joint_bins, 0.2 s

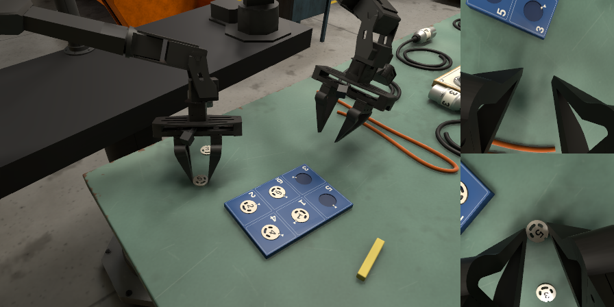R joints 55 50 59 -21 75 -78, 428 -67 17, 25 -24 -94, -66 -75 2, 27. L joints 26 45 62 22 66 104, 541 163 54, -3 -36 -93, -100 7 0, 38. Camera 786 -318 444, -56 51 -66, 68 73 -2

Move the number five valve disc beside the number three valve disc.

132 118 131 131 124 97 93 128 128 128 128 128 128 148
